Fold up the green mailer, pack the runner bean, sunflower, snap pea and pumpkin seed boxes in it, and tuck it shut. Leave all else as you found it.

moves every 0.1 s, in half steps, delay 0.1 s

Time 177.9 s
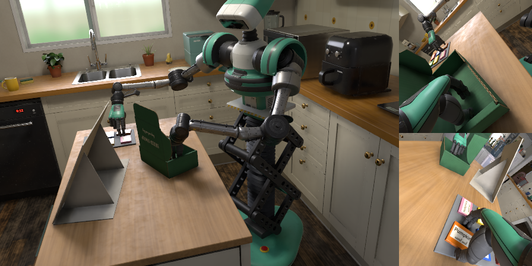C524 R392665649500600500508500400052t515512624i523579625m506579625r490540566l479540560e462618705 L463666554495600495553498415026t515474624i524433626m506433625r490459566l478460559e557629535

R499500499t501512499i500496499m500496499r500500497l500500497
Rt501513499m500494499 Li501494501
Rt500511499i500494500m500494499r500500497
Rt500510499m500493499r500500497l501501498 Li501494500
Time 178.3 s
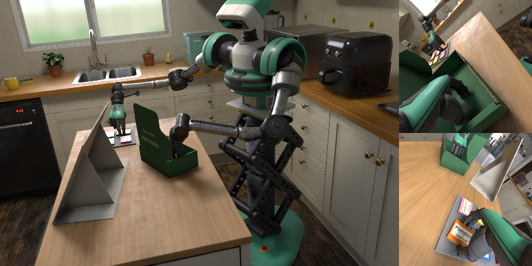C524 R392665649500600500508500400046t515517624i524578625m506578625r490540563l479540557e462618705 L463666554495600495553498415026t515474624i524433626m506433625r490459566l478460559e557629535

R499500499t500510499i499494500l501501498
Rt500511499r500500497l501501498 L501514499
Rr500500497l500500498
Li501495502
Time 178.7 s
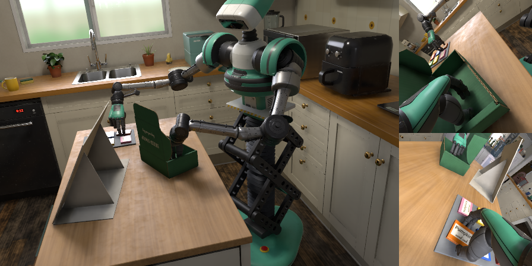C524 R392665649500600500508500400045t515517624i523578625m506577625r490540560l479541555e462618705 L463666554495600495553498415026t515474624i524432625m506433625r490459566l478460559e557629535

Rr500501497l500500498
hold
hold
R499478499t501511498r499501499l500501499 L503488500499498499500t500503500i501492501m500497500
R505454494 L503460500499496499500t500507500i501487501m500493500
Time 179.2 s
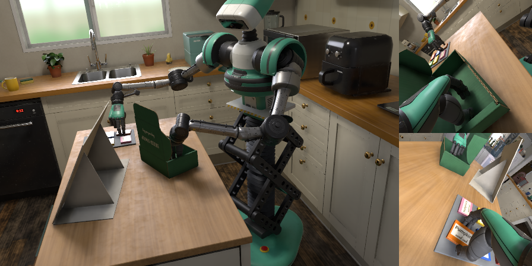C524 R392664649500600500508500400045t515517625i523578625m506577625r491541557l479541552e462618705 L464666554496600495553498415027t515474624i524432625m506433625r490459566l478460559e557629535

R526436481499502501500 L503424503501488499500t500506500i500492500
R554434466500506500500r500502499l500500499 L509406503506480497500i499500499
R573448451500512500500 L525418488510474495500i499504499
R583470441500520500500 L539444468514470494500
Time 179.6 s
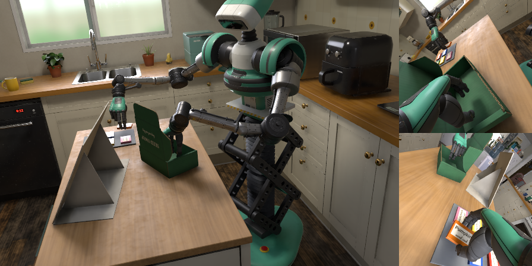C524 R399651644500600500505500400045t515517624i523578625m506577625r490542556l478542551e465616711 L465650555498600497562499422040t515480624i524423626m506426625r490459566l478460559e558626532

R586482438499524499500 L547472450518468492500
R587484436499524499500 L552488442520468494500
R586484438499524499500 L556496437520470494500
R587484436499524499500 L556496437520470491500
